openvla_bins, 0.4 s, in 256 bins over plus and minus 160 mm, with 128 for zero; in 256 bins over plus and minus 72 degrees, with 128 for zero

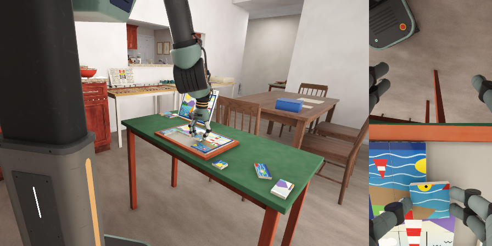R 75 64 967, -5 95 32, -74 -25 62, 44, tips 0 -31 145, 12 30 147, -12 30 146. L -548 -79 897, -5 95 32, -80 -23 56, 103, tips 0 61 145, 12 -59 147, -12 -59 147. Base. Camera 422, 5 -95 -32

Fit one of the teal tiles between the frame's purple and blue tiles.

109 129 148 128 133 130 58 128 128 128 128 128 128 128 128 128 128 128 128 128 128 128 210 128 128 128 128 128 128 128 128 128 128 128 128
